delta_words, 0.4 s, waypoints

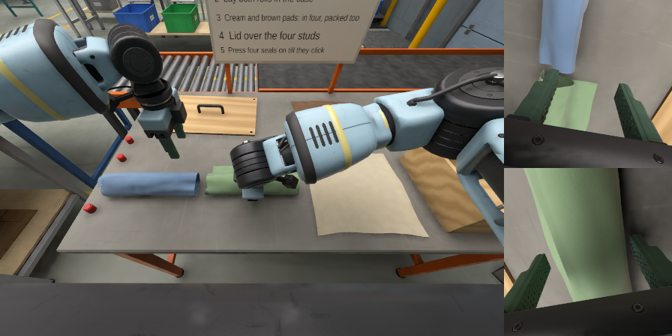R 4 439 286, 1 90 44, -1 44 -90, 87. L -191 332 329, 0 100 1, 0 -1 100, 61. Base. Head 0 53. Camera 476, 0 80 60, 100 0 0

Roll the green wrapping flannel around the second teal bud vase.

R down 3 away 2 tipaway 7 close 9 L right 0 B500500500
